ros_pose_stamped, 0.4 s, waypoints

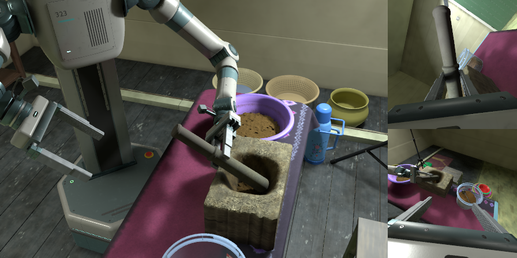R 679 -123 417, 32 66 -68, 90 -44 -1, 128. L 647 232 209, 85 -52 1, -32 -54 -78, 44. Camera 1399 -167 1036, -71 30 -64, 43 90 -5
right_pose: {position: {x: 0.6795, y: -0.1226, z: 0.4173}, orientation: {x: -0.778, y: -0.482, z: -0.340, w: 0.214}}
right_gripper: {position: 0.1280}
left_pose: {position: {x: 0.6467, y: 0.2323, z: 0.2093}, orientation: {x: -0.528, y: 0.466, z: -0.699, w: 0.122}}
left_gripper: {position: 0.0436}

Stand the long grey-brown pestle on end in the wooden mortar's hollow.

right_pose: {position: {x: 0.6799, y: -0.1218, z: 0.4173}, orientation: {x: -0.778, y: -0.483, z: -0.339, w: 0.214}}
left_pose: {position: {x: 0.6441, y: 0.2282, z: 0.2018}, orientation: {x: -0.537, y: 0.458, z: -0.700, w: 0.112}}
left_gripper: {position: 0.0333}
